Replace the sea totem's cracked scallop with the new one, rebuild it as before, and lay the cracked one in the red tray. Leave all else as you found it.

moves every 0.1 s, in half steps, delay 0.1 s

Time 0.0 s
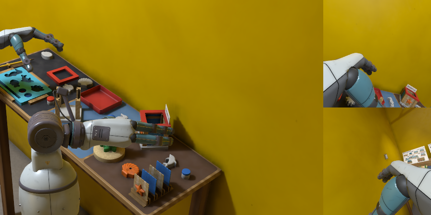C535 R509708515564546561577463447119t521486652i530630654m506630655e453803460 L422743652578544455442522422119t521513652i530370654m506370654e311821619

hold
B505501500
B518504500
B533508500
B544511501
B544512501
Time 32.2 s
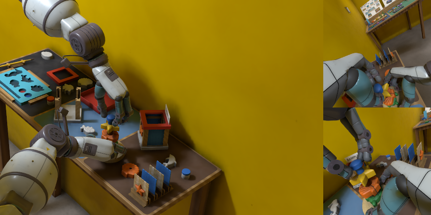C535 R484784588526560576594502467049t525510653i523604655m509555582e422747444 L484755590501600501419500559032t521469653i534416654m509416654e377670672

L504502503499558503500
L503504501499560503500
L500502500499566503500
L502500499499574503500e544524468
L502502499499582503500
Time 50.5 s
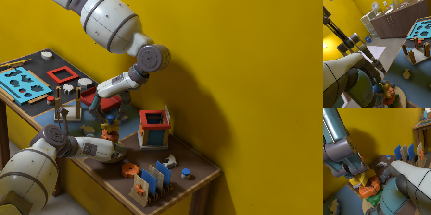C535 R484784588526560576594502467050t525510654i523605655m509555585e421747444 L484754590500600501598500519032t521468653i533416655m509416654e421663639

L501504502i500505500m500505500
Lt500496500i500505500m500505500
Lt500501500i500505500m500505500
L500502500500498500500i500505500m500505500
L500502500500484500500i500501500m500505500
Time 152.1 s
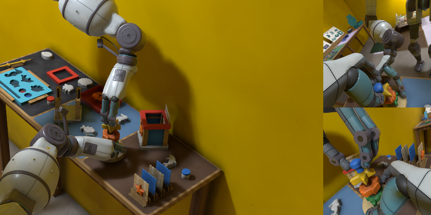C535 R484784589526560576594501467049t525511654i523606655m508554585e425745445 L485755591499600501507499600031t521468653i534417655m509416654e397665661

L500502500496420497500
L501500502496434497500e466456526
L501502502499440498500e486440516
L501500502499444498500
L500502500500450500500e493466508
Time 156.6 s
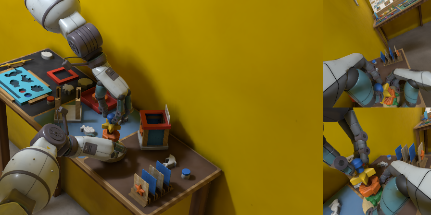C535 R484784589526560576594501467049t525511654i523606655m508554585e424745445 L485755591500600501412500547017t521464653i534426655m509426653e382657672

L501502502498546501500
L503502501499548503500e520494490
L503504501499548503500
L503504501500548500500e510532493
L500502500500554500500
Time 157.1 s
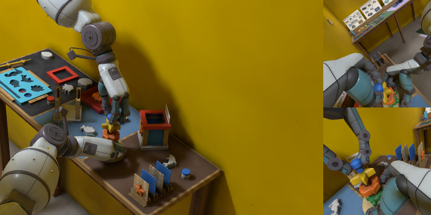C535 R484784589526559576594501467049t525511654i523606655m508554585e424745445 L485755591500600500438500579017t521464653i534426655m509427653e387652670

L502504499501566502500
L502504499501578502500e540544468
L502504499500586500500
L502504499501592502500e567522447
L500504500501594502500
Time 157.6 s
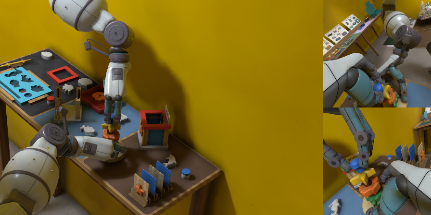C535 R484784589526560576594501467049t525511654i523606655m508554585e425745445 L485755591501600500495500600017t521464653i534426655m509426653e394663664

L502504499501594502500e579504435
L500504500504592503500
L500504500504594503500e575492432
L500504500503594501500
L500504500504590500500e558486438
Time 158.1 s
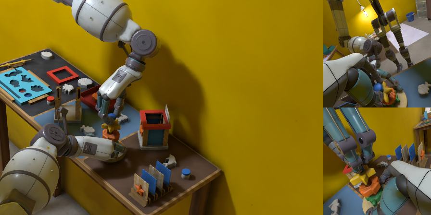C535 R484784589526560576594501467049t525511654i523606655m508554585e424745445 L485755591500600498570501571017t521464653i534426655m509427653e412665649

L501504502504578500500t500485496i498509497m500505499
R500512500 L501504502505560502500
L501504502504534503500
R500514500
hold
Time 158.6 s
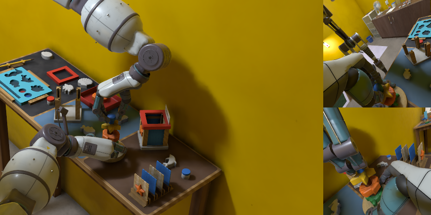C535 R484784589526560576594501467049t525511654i523606655m508554585e424745445 L484754591499600499598501520017t521464653i534426655m509427654e421662638

hold
L501504502502496499500t500489497i499506498m500503499
L501504502502492499500t500497499i500502499m500501499
L501504502502484499500t500501500i500499500m500499500e496498509
L503502501502472499500
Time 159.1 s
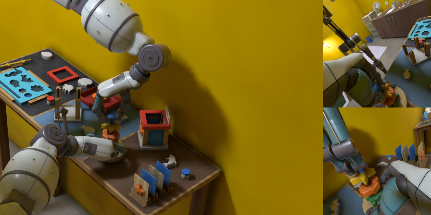C535 R484784589526560576594501467049t525511654i523606655m508554585e424745445 L484754591499600499598501521018t521465653i535426655m509427654e421663639

L504502503502454499500i500499500m500499500
L504502503500438500500t501500500i500499500m500499500e468510534
L502502504500424500500t501503500i500497500m500497500
L504502503500412500500t501506500i499491500m500491500e444506558
L502502504497406499500t500504500i499491500m500491500
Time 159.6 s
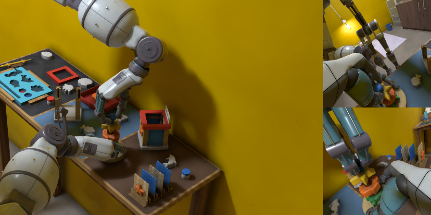C535 R484784589526560576594501467049t525511654i523606655m508554585e424745445 L485755590500600501579500561023t521467653i535423655m509424654e415664645

L502500504497404499500t500501500i499495500m500495500e425502568
L502500504497404499500t500498500i500499500
L504500503499404498500t500497500i500501500e422486563
L501504502499404498500
L501500502498408496500e432468551
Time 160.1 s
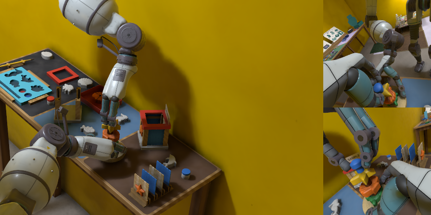C535 R484784589526560576594501467049t525511654i523606655m508554585e424745445 L485755591499600501507499600033t521469653i534415655m509416654e398664661

L501500502496418497500
L502498504498430496500e468452525
R500516500 L501504502499438498500e491432514
L501500502499446498500
L500500500499454498500e499454503
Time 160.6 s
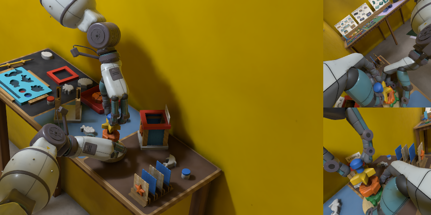C535 R484784589526560576594501467049t525511654i523606655m508554585e424745445 L485755592499600501441499581031t521468653i534416655m509416654e388652669

L500502500499458498500e488492506
R500514500 L500502500500458500500e477528512
L501502502500454500500
L502502504500448500500
L504500503499444498500
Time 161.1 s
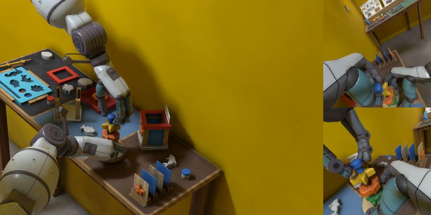C535 R484784589526560576594501467049t525511654i523606655m508554585e424745445 L485755591499600500414499551031t521468653i534416655m509416654e385651671

L503500501502438499500
L501500502502426499500
L501500502502414499500e515558481
L501502502502408499500
L502502499502406499500e551546460
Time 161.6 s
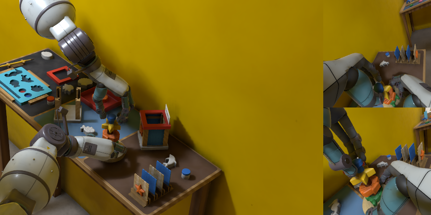C535 R484784589526560576594501467049t525511654i523606655m508554585e424745445 L485755592499600499400499493031t521468653i534416655m509416654e382665671

L500504500503408501500
L502504499503412501500e565540446
L500504500504426503500
L499504498504442503500
L499502498502468504500
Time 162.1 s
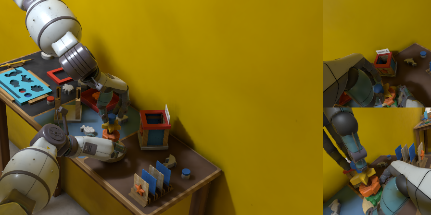C535 R484784589526560576594501467049t525511654i523606655m508554585e424745445 L485755592501600499434500425031t521468653i534416655m509416654e395676660

hold
L501502502
hold
Lt500498500i500503500m500501500
Lt500495500i500505500m500504500
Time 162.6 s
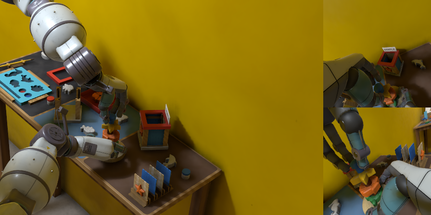C535 R484784589526560576594501467049t525511654i523606655m508554585e424745445 L484755592500600500445500416031t521468653i534416655m509416654e398679657

Li500506500
Lt500501500i500506500m500504500
Li500506500m500504501
Li500506500m500504501
L501502502500502500500i500500499m500505500
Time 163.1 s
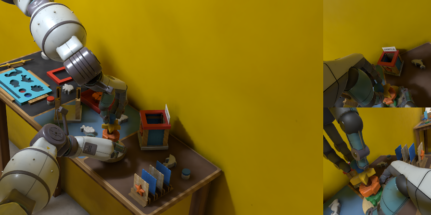C535 R484784589526560576594501467049t525511654i523606655m508554585e424745445 L484755592499600500445500416024t521467653i534424655m509421654e398679656

L501502502500516500500m500506499
L502502499500534500500m500506500e481478523
L503500501500554500500t500499500m499500500
L503502501500570500500t500493499i499503500m500502499
L503502501497582499500t501488497i499505499m500504497e444462549
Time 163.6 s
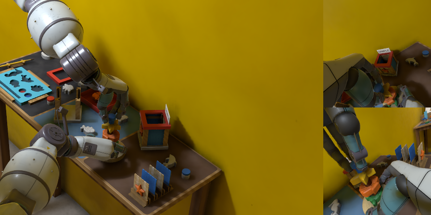C535 R484784589526559576594501467049t525511654i523606655m508554585e424745445 L485755592499600501428500431021t521467653i534423654m509428655e395675660

L500502500497590499500t501485496i499507498m500506497
L500502500497594499500t501485496i499507498m499506497e447452541
L502502499498592501500i499508497m499507497
L502502499496584502500
L502502499496576502500e495444512
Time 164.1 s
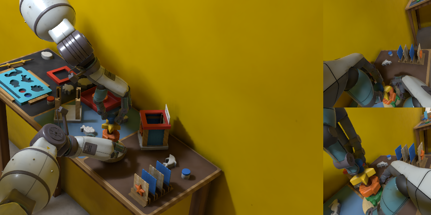C535 R484784589526560576594501467049t525511654i523606655m508554585e424745445 L485755592499600502400499502017t522464653i534424654m509428654e383664671

L500502500496566500500
L500502500496554502500
L499502498498546501500e530436489
L500502500498542501500
L500502500499542503500
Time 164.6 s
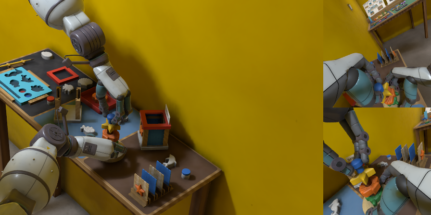C535 R484784589526560576594501467049t525511654i523606655m508554585e424745445 L485755591500600501416500555017t521463653i534424654m508428654e385650671

L502502499499542503500e505520497
L500502500499544503500
R501512502 L499502503498546501500
L501502502500548500500
L500502500500560500500
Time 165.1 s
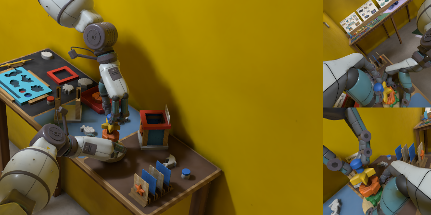C535 R484784589526560576594501467049t525511654i523606655m508554585e424746445 L485755591500600500443500582017t521464653i534424654m508428654e387653670

L500502500501574502500
L500502500501584502500e550536461
L500502500501588502500
L500502500501592502500e574514444
L500504500501594502500
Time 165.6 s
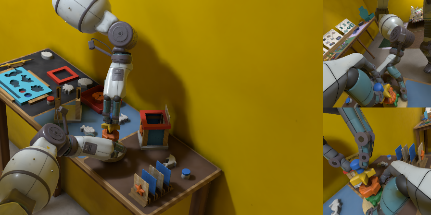C535 R484784589526560576594501467049t524510654i523605655m508554585e424745445 L485755591501600500505500600017t521464653i534424654m508428654e396664662

R502514499 L500504500503594501500e578500433
L500502500503592501500
L500502500504592503500e569488433
L499504503504592503500
L501504502504584500500i498508498m500505498e551484447
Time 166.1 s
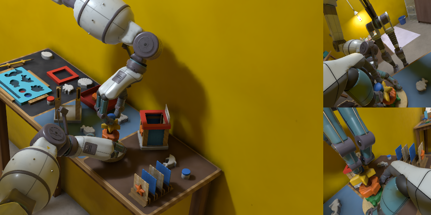C535 R484784589526560576594501467049t524510654i523605655m508554585e424745445 L485755591500600498577501564017t521464653i534424654m508429654e414665647

L501504502504568500500
L501502502504544500500
hold
L502504504
Lt500489498i499507498m500503499
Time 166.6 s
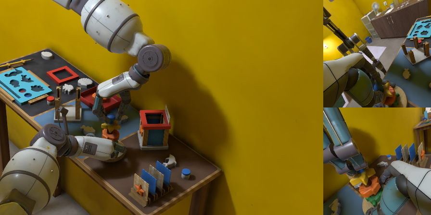C535 R484784589526560576594501467049t524510654i523605655m508554585e424745445 L484755591500600500598500519017t522464653i534424654m508429654e421662638

Lt500492498i499506498m500502499
L502502504500498500500t500496499i500503499m500501499
L502502504500496500500t501500500i499500500m500501500
L502502504500486500500i500499500m500499500
L501502502500476500500t501500500i500499500e492500511
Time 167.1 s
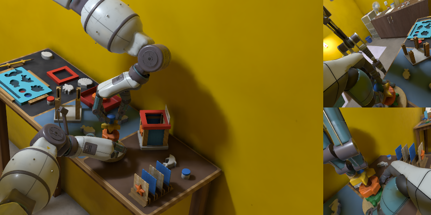C535 R484784589526559576594501467049t524510654i523605655m508554585e424745445 L484755591500600500598500520019t521465653i534424654m508428654e421662639

L502504504500460500500t500501500i500499500m500499500
L504502503500444500500t500502500i500498500m500498500
L504502503500426500500t501505500i500494500m500494500e460512545
L504500503499414498500m500489500
L503502501497406499500t500502500e435506565
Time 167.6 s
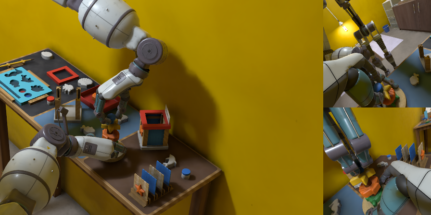C535 R484784589526560576594501467049t524510654i523605655m508554585e424745445 L485755591500600501582500557026t521468653i534420654m508424654e416664645

L501500502497404499500t500499500m500496500
L502500504497404499500t500498500e424496566
L502502504497404499500t500498500
L504500503496404497500e423482560
L503500501498404496500
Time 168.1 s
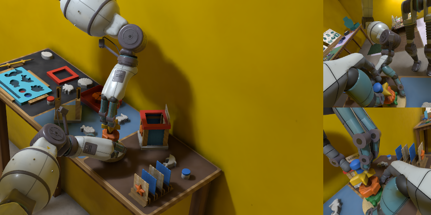C535 R484784589526560576594501467049t524510654i523605655m508554585e425745445 L485755591499600502513499599032t522469653i534417654m508416654e399664660

L503498501498414496500
L500500500496428497500e463458528
L503500501497436499500
L503500501499442498500e499426507
L500500500499450498500m501500500e502442504
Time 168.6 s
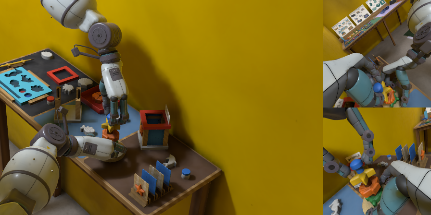C535 R484784589526560576594501467049t524510654i523605655m508554585e424745445 L485755592499600501444499583032t522468653i534417654m508416654e388654669

L500500500499454498500e490480507
L500502500499456498500e475524513
R500514500 L501502502500454500500e469548514
L501500502500448500500
L501500502499442498500
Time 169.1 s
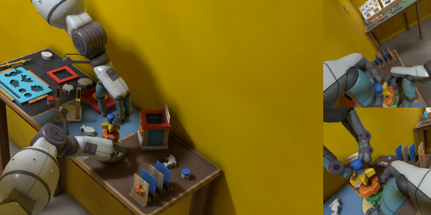C535 R484784589526560576594501467049t524510654i523605655m508554585e424745445 L485755591499600500415499553032t522468653i534417654m509416654e385651671

L503502501501438497500
L504500503502428499500e499556494
L504500503502416499500
L503502501502408499500e535552471
L500502500502406499500
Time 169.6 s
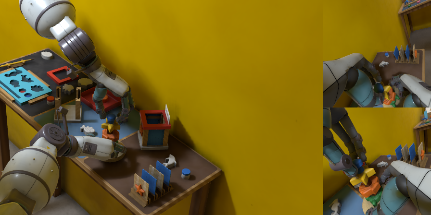C535 R484784589526560576594501467049t525510654i523605655m508554585e424746445 L485755592499600500400499495032t522468653i534417654m509416654e382666671

L500502500502406499500e560542451
L499504498501410502500
L502502499504424503500
L500504500504442503500e548528457
L497504499504466503500
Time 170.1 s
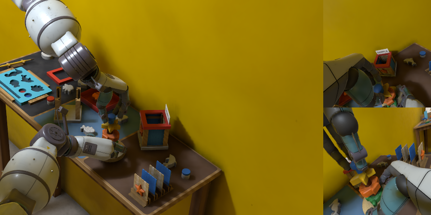C535 R484784589526560576594501467049t525510654i523605655m508554585e424745445 L485755592501600499433500425032t522468653i534417654m509416654e394677660

hold
hold
L503502501
L503502501t499499500i500501500m500501500
Lt499495500i500505500m500504500
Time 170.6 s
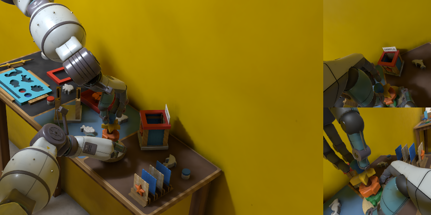C535 R484784589526560576594501467049t525510654i523605655m508554585e424746445 L484755592500600500445500416032t522468653i534417654m509416654e398679657

Lm500504500
Lt500496500i500505500m500504500
Lt500501500i500505500m500504500
Li500505500m500504500
L504502503498502501500i500502500m500505500
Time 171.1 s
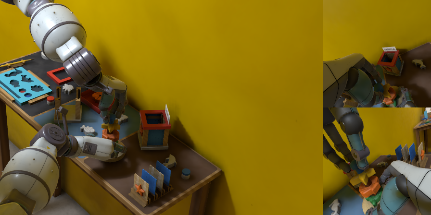C535 R484784589526559576594501467049t525510654i523605655m508554585e424746445 L484755592500600501445500416023t521466653i534423655m509421654e398679656

L503502501498516501500i500499500m500505500
L501502502500532500500m500505500
L500502500500552500500t501495499i499503499m500500499e466472533
L500502500500568500500t501489498i499506499m499502499
L503502501498582501500t501484496i499509497m499505497e445460546
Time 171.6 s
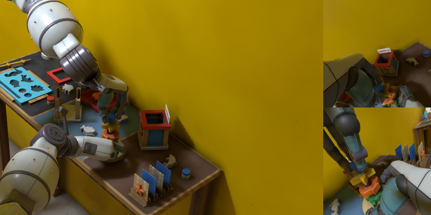C535 R484784589526560576594501467049t525510654i523605655m508554585e424746445 L484755592499600501429500430021t521467653i534424655m509427654e394676660

L503502501498590501500t501483495i499509497m499507497
L503502501497592499500m500507497e446454544
L503502501496592500500t501484496
L503502501496586500500i498509498
L502502499496578502500e493444513
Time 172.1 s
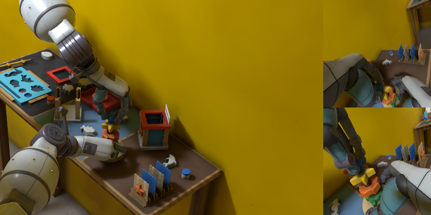C535 R484784589526560576594501467049t525510654i523605655m508554585e424745445 L485755592499600502400499500017t521464653i534425654m509427653e383665671

L500504500498566501500
L503504501498554501500e519442497
L500504500496546502500e529436492
L501504502496544502500
L503504501499544503500
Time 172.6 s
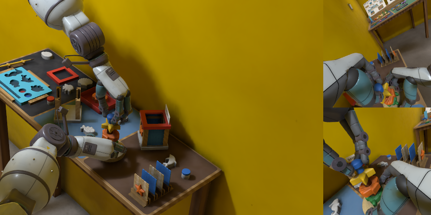C535 R484784589526559576594501467049t525510654i523605655m508554585e424745445 L485755591500600501416500554017t521464653i534426655m509427654e385650671

L503504501501544502500e504522495
R502512499 L503504501501544502500
L501504502498546501500
L501504502498550501500
L503504501499562503500
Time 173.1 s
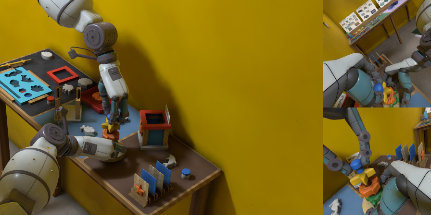C535 R484784589526560576594501467049t525510654i523605655m508554585e424745445 L485755591500600501443500582017t521464653i534426655m509427654e387654670

R502514499 L502504499501574502500
L500504500501584502500e554536461
L500504500501590502500
L502504499501594502500e575516441
L502504499502594504500
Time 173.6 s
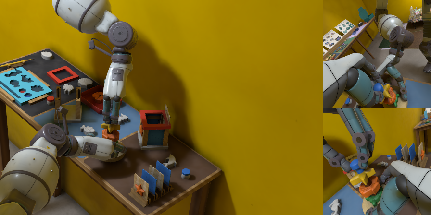C535 R484784589526560576594501467049t525510654i523605655m508554585e424746445 L485755591501600500506500600017t521464653i534425655m509427654e396664662

L500504500502594504500e580500432
L500504500502594504500
L500504500504594503500e569492433
L501504502503592501500
L501504502503582501500e549486448
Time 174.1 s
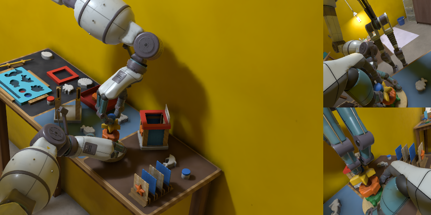C535 R484784589526560576594501467049t525510654i523605655m508554585e424746445 L485755591500600499578501563017t521464653i534425655m509427654e414665647

L501504502504566503500
L501504502505542502500
hold
Lt500484496i498510496m500506498
L501504502
